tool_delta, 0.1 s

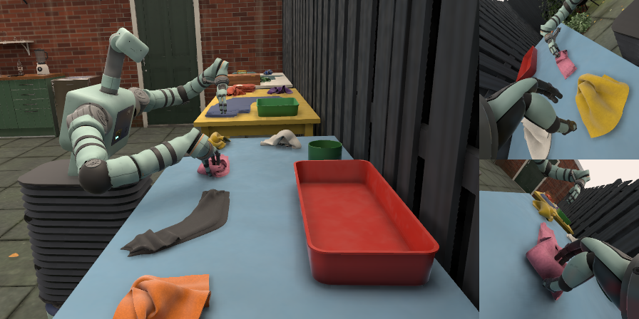R -108 401 1250, 12 93 34, 29 -36 88, 39, tips 13 12 105, 18 64 105, 3 63 105. L -89 273 1687, 0 100 0, -16 0 99, 50, tips 13 -8 105, 18 -71 105, 3 -71 105. Base. Camera 425, -1 29 96, 100 4 0

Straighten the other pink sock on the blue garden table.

R501501502500500500492t500504500i500495500m500494500 L500500500500500500499t500500500i500500500m500500500 B500500500
